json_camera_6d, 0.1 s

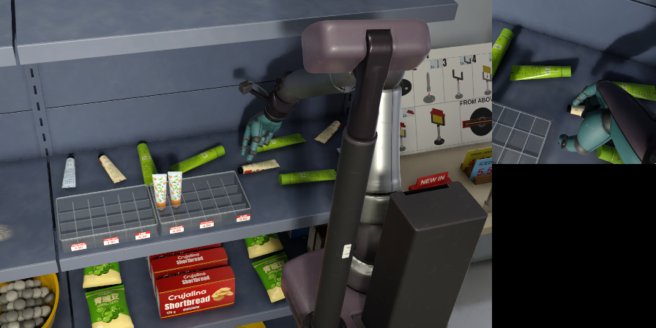R 2 -26 1705, -33 93 16, -21 -24 95, 38, tips 15 11 124, 15 83 125, 6 43 74, -10 40 66, -22 39 59. Base. Camera 1967, 4 -78 -62
{"arm": {"position": [0.002, -0.026, 1.705], "rotation": [-0.919, -0.282, -0.275, -0.211, -0.239, 0.948], "gripper": 0.038, "thumb": [0.015, 0.011, 0.124], "index": [0.015, 0.083, 0.125], "middle": [0.006, 0.043, 0.074], "ring": [-0.010, 0.040, 0.066], "little": [-0.022, 0.039, 0.059]}, "base": [0.000, 0.000, 0.000]}

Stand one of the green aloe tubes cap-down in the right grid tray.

{"arm": {"position": [0.041, -0.028, 1.721], "rotation": [-0.947, -0.313, 0.075, 0.148, -0.217, 0.965], "gripper": 0.038, "thumb": [0.015, 0.011, 0.124], "index": [0.015, 0.083, 0.126], "middle": [0.006, 0.044, 0.073], "ring": [-0.010, 0.040, 0.066], "little": [-0.021, 0.039, 0.059]}, "base": [0.000, 0.000, 0.000]}
